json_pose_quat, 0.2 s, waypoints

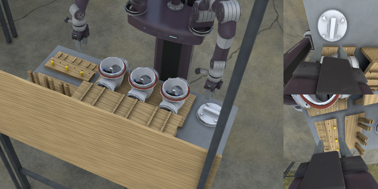R 337 -376 239, -1 0 -100, 100 0 -1, 50. L 292 346 151, 0 0 -100, 98 -19 0, 50. Base. Camera 1574 491 1559, -61 -25 -76, -41 91 3
{"right": {"position": [0.337, -0.376, 0.239], "rotation": [0.005, -0.706, -0.708, 0.002], "gripper": 0.050}, "left": {"position": [0.292, 0.346, 0.151], "rotation": [0.002, 0.772, 0.635, -0.001], "gripper": 0.050}, "base": [0.000, 0.000, 0.000]}

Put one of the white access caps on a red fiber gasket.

{"left": {"position": [0.296, 0.375, 0.122], "rotation": [-0.001, 0.754, 0.657, 0.001]}}
